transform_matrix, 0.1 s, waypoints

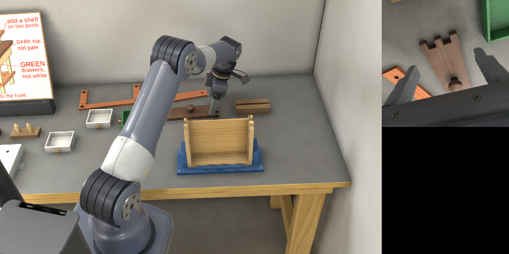R 634 -106 49, -7 25 -96, -96 -26 0, 84. Base. Camera -421 -369 984, 68 23 -69, 25 -97 -6
matrix: 0.254 -0.964 -0.073 0.634 -0.931 -0.265 0.252 -0.106 -0.262 0.004 -0.965 0.049; gripper: 0.084
base: 0.000 0.000 0.000

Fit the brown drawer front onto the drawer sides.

matrix: 0.265 -0.962 -0.066 0.633 -0.940 -0.273 0.205 -0.103 -0.215 0.007 -0.977 0.044
base: 0.000 -0.001 0.000
